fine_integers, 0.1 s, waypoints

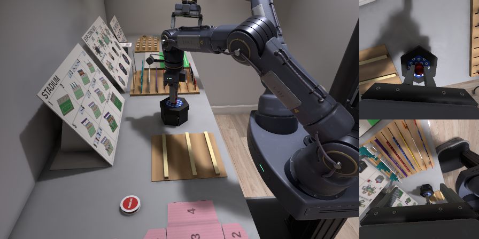R 385 -541 255, 15 40 -91, -94 34 0, 110. L 452 -218 99, 0 -1 -100, -32 -95 1, 22. Base. Camera 491 612 567, -6 -82 -57, -100 7 1
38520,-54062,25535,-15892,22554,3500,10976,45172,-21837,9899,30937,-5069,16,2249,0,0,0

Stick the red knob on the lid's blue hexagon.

38517,-54103,25453,-15891,22555,3501,10976,45151,-21840,9433,30931,-5090,16,3749,26,-67,-1
